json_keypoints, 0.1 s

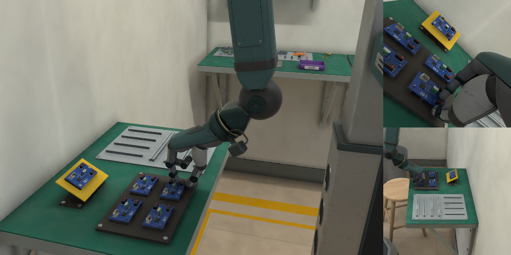R 32 -428 25, -3 -14 -99, -8 -99 14, 4, tips 15 33 124, 16 60 125, 6 44 73. Base. Camera 640 -248 427, -88 -23 -41, -26 97 0
{"arm": {"points": [34.8, -411.5, 143.6, 32.7, -416.3, 23.1, 30.7, -440.4, 26.6], "thumb": [14.9, 32.6, 124.4], "index": [15.9, 60.1, 125.5], "middle": [5.8, 44.0, 73.3]}, "base": [0.0, 0.0, 0.000]}

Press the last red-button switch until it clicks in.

{"arm": {"points": [35.3, -409.7, 146.7, 33.4, -414.5, 26.1, 31.4, -438.9, 29.7], "thumb": [14.9, 32.7, 124.4], "index": [15.8, 60.9, 125.6], "middle": [5.8, 43.9, 73.3]}, "base": [-0.2, 0.0, 0.000]}
